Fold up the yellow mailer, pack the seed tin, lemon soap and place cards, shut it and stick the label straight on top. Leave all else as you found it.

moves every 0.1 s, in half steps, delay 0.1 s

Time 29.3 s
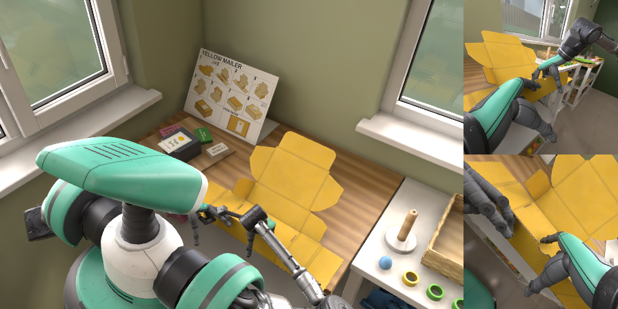C542 R515764437496599489538512592096t515488623i524605624m506621622r490540567l479539560e553717346 L478758439550563440414526456096t515512623i524394624m506392625r490460566l479461560e358723423

Rm500496502 L415512566482502509500
R500510500i500498501m500492503 L419514573480504510500
Ri500497501m501488504 L457508569486504507500
Rm501485504 L511500564493506504500m501501500
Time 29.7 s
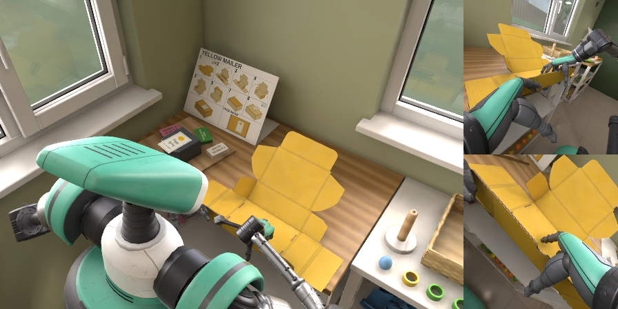C542 R514766436498600496540505592096t515488623i524607624m506623621r490540567l479539560e553719343 L460761449546559433412516455096t515512623i524394624m505393625r490460566l479461560e353718421

Rm501483504 L553496556498508501500
Rm500482504 L569496547498510501500
Ri500498501m500481504 L575496527500512500500m501499500
Rm500480504 L575496502500512500500
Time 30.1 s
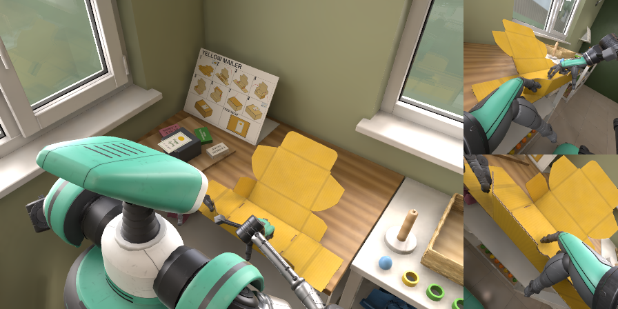C542 R514766437498600496540504592096t515488623i524606624m507617622r490540567l479539560e553718343 L466761460541557429410514459096t515512623i524394624m506395625r490460566l479461560e362722433

Rm500480504 L566498475500510500500m500499500
Rm500480504 L554500456501510502500i500497499e529510512
Rm500480504 L534502449503510501500e511504503
Ri500501500m500480504 L516502449502508499500i500498499
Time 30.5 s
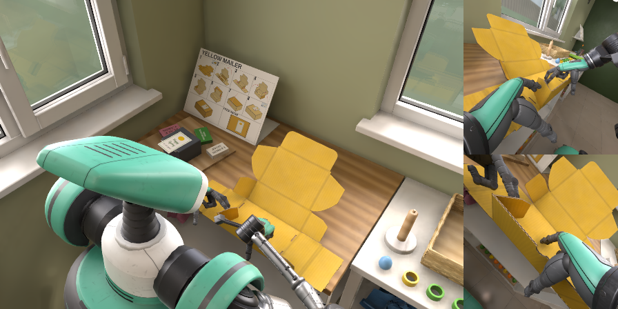C542 R515765437499600497539504592096t515488623i524604625m507611624r490540567l479539560e553718343 L480760457535556425407513467096t515512623i524395624m506394625r490460566l479461560e372727439

L488500495500500500500
Ri500502499 L461492560500490500500
Rm499484502 L459492577500488500500i500501500
Ri500502499 L477496543i500501501
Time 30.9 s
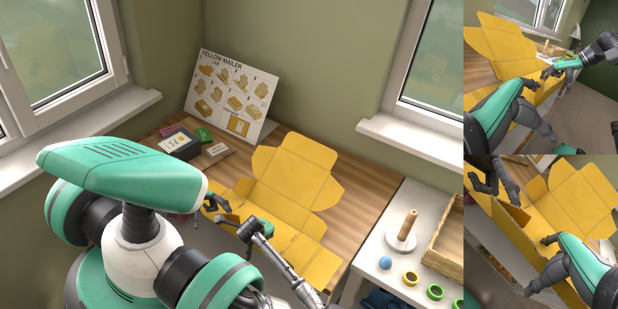C542 R515765437499600497539503592096t515488623i524604625m507606625r490540567l479539560e553718343 L478760457534557426407514467096t515512623i524392623m506393625r490460566l479461560e371726438

Li500501501
Rm500485502
hold
hold
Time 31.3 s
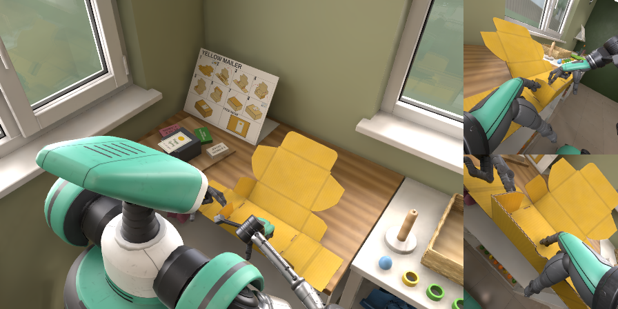C542 R514765437499600497539503592096t515487623i523601626m506606625r490540567l479539560e553718343 L475759462537557426407514465096t515512623i524393624m506393625r490460566l479461560e370725439

Rm500486502 L483488532510488515500
L465476563523478531500
Rt500501500 L465472581530474541500
L482478579532476540500
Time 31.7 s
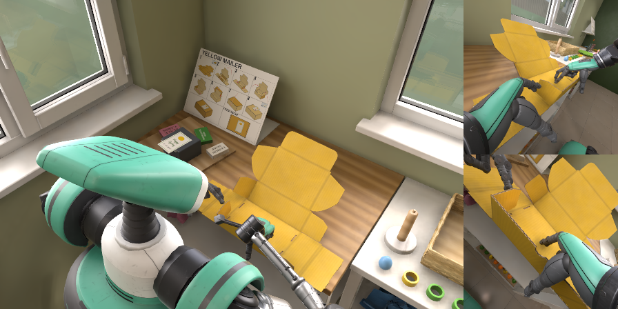C542 R515765437499600497539503592096t515487623i523601626m507605625r490540567l479539560e553718343 L472757468536566434409507458096t515512623i524394624m506393625r490460566l479461560e366719442

L507490580532478540500
Rm499487503 L528498580535482541500
L539508579535484541500
L544516576534486539500
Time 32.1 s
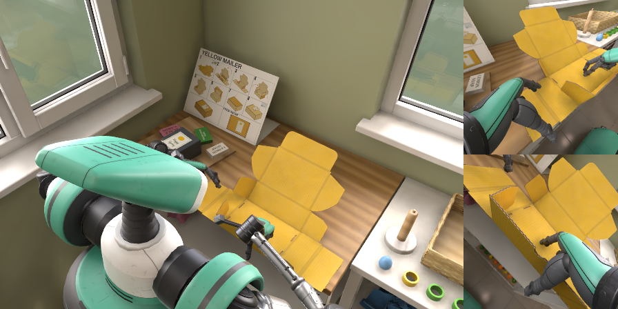C542 R514765437499600497539503592096t515488623i523601626m506605625r490540567l479539560e553718343 L471756486523587455417493445096t515512623i524394624m506393625r490460566l479461560e367709452

L542536564531488534500
Rm500488502 L536550549525492527500
Rt499500500 L520550526515496517500
L508538507
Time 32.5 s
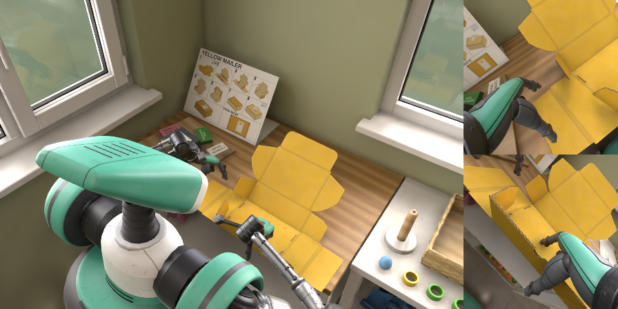C542 R514765437499600497539503592096t515488623i523601626m506605626r490540567l479539560e553718343 L478762500504597475424487436096t515512623i524394624m506393625r490460566l479461560e382714458

L500522500
Rt500500499m500489502
L500512496m500499501
hold
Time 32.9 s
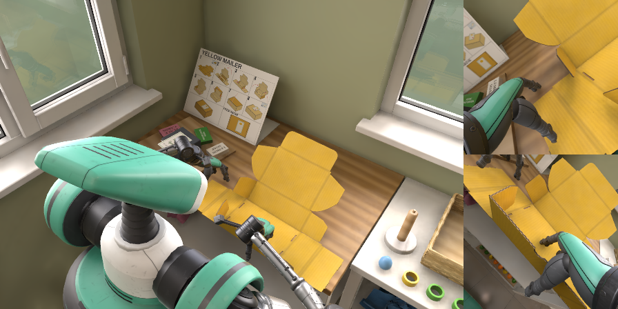C542 R514765437499600497539503592096t515488623i523601626m506606626r490540567l479539560e553718343 L479766501502598479425488435096t515512623i524394624m507394624r490460566l479461560e384715458

Rt501502501
Rt501503501
Rt500504501 Lm499499501
hold
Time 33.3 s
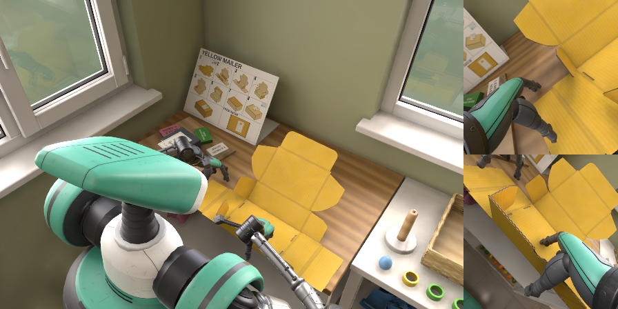C542 R514765437499600497539503592096t516489623i523601626m506606626r490540567l479539560e553718343 L479766501502598480425488435096t515512623i524394624m507394625r490460566l479461560e383715458

R499514494m500489501 L495508491
R499512494 L486506482
R499510494 L479504473
L475504465
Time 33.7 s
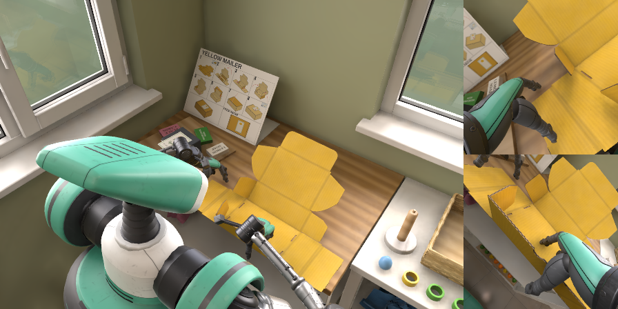C542 R514765437499600496539504592096t516492623i523601626m507606625r490540567l479539560e553718343 L477765499502598480425488435096t515512623i524394624m506390625r490460566l479461560e382715457

Rm499490502 L474506464496496502500m500504501
L474506466496490502500m500505501
L475506468495484503500
Rm500493502 L475506468495484503500m500506501
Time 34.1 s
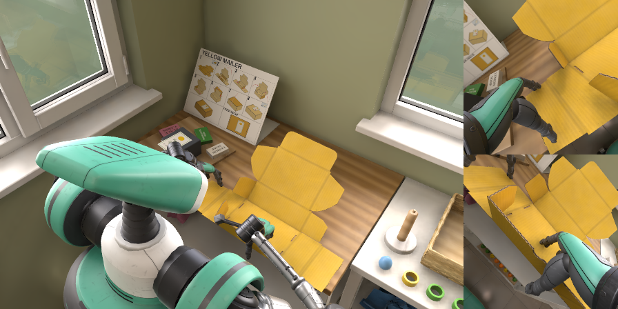C542 R514765436498600496539505592095t515492623i523601626m506602626r490540567l479539560e553718343 L472765493503598480428488431096t515512623i524394624m506390625r490460566l479461560e375712455

R501514497m500497501 L485488485496488502500m500507501
R501518497m500500501 L502462508m500508501
R501520497t501501501m500503501 L507458501491504491500
R501520497495500503500m500504501 L501476470482512473500m500499500
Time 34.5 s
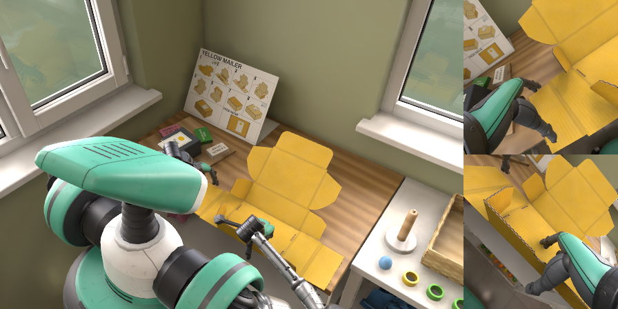C542 R514765436498600496539504592093t515492623i523601626m506598626r490540567l479539560e553718343 L471760492505598479433488427096t515512623i524394624m507397626r490460566l479461560e371710454

Rt501500500m500506500 L489496445478516462500m500497499
Rm500508501 L488500438477518456500
Rm500509500 L491500439477518456500m500498500
Rm500510500 L492500441477516456500
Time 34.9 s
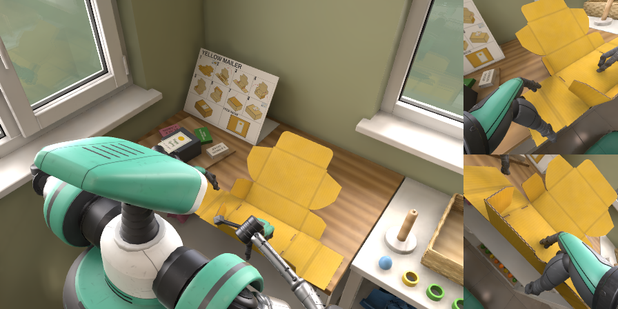C542 R514765436499600497539504592094t516491623i523602626m506599626r490540567l479539560e553718343 L470758481526589464423497436096t515512623i524394624m507394625r490460566l479461560e362703451

Rm500512500 L490502442475516456500
Rm501513499 L489504445475514456500
Rt500501500m501515499 L493502461483510466500
Rm501516499
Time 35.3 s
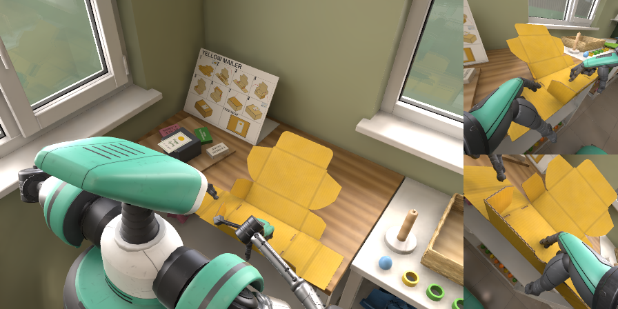C542 R514765436499600497539504592095t516492623i523602626m506601626r490540567l479539560e553718342 L468758468546572447418511444096t515512623i524394624m507393625r490460566l479461560e356703444

Rm501514499
hold
hold
Rt499500500m500503500
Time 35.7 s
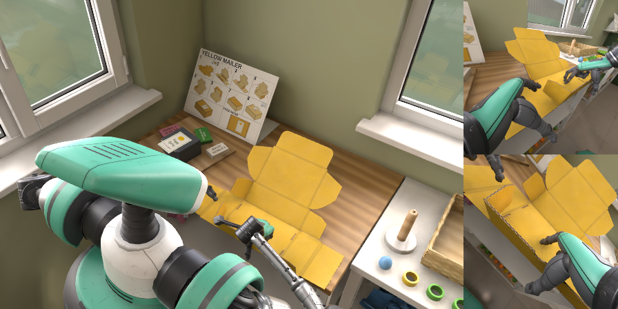C542 R514765436499600497539504592096t516492623i523602626m506612625r490540567l479539560e553718343 L468758467548569446418514445096t515512623i524394624m507393626r490460566l479461560e355707440

Rm500502500
Rm500501500
Rm500500501
Rm500499501
Ri501505498m500497501
Rm500496501
hold
Ri500505498m500495502
Ri500506498m500494502
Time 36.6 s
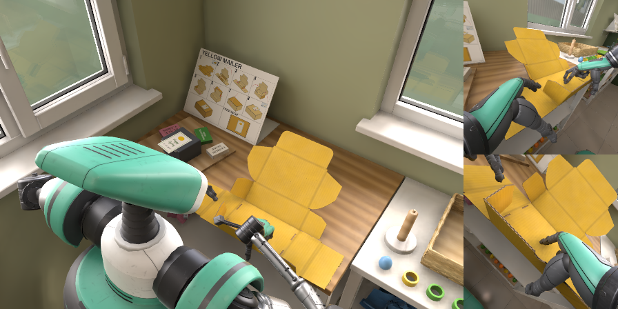C542 R514765436499600497539504592096t515491623i524602625m506611624r490540567l479539560e553718343 L468758467548569446418514445096t515512623i524394624m507393626r490460566l479461560e355708440

Rm500493503
Rt501501500m500492502 L496502500501500497500
Ri501500500m500491502 L470510491511502490500
Ri500498500m500491502 L442520480520500483500
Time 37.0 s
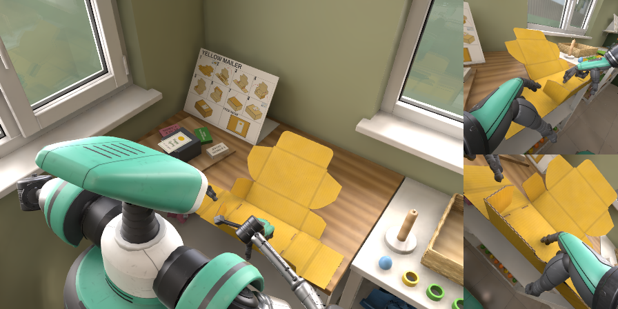C542 R514765437499600497539504592096t516492623i524608624m506610624r490540567l479539560e553718343 L467758467549569446418515445096t515512623i524394624m507393626r490460566l479461560e355708439

Ri500498501m500491503 L439528469529490483500e462524387
Rm500491503 L452532459532480488500
Rm500490503 L467534454534472492500
Rt500505502i500497501m500485502 L476536454533468494500
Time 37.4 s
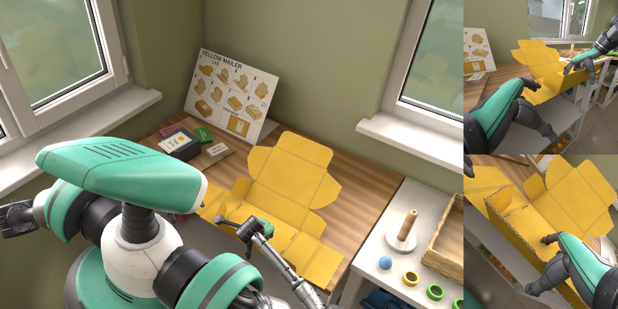C542 R514765437499600497539504592096t516492623i524606624m506610625r490540567l479539560e553718343 L457763460559573465425535444096t515512623i524394624m507393626r490460566l479461560e348712419

R502514499485500506500t500504502i500498501m500485502 L484544456529468496500
R504510503478500509500t499504502i500496501m500481502 L491556462524472499500
R504510507474500511500t499503501m500480501 L500576473516482501500e557544401
R505512504474502511500t499503502i500499500m500489502 L511586487509490500500e563550443
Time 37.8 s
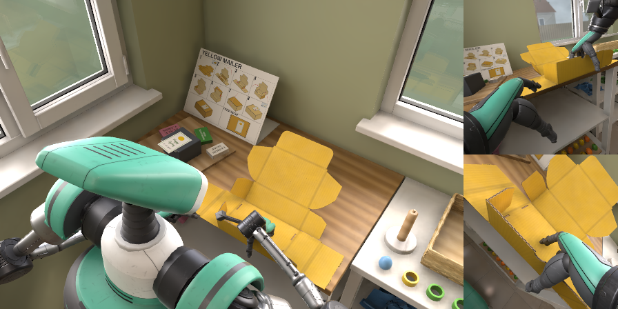C542 R515764438496600491539510592094t516495624i524600626m507607624r490540567l479539560e553718345 L454773452566575493438548438096t515512623i524394624m507393626r490460566l479461560e352718389

R503512505474502511500t500501500i500501499m499491501 L534562523e544550511
R504512503474500511500t500499500m500494502 L548522554e520540564
R503514501480500508500t500498499 L537480551e490510573
Rm500495502 L516456526500502500500e471484553
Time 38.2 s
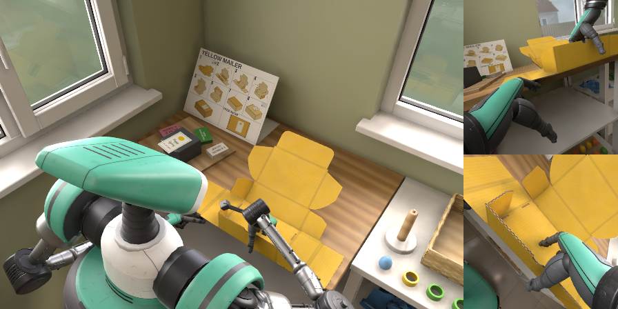C542 R515763439492598479538522590089t515495625i523596627m506603624r490540567l479539560e552717351 L461783458566575497440550438096t515512623i524394624m507394626r490460566l479461560e361728388

L506446512500512500500e465472554
Rt500508502i500505499m500493502r500500499 L508448516498522501500m499498499e470478569
Rt500510502i500504499r500500498l500500498 L515444517496530500500m499497498e479478581
Ri500503499r500500497 L519444510488532499500e482478583
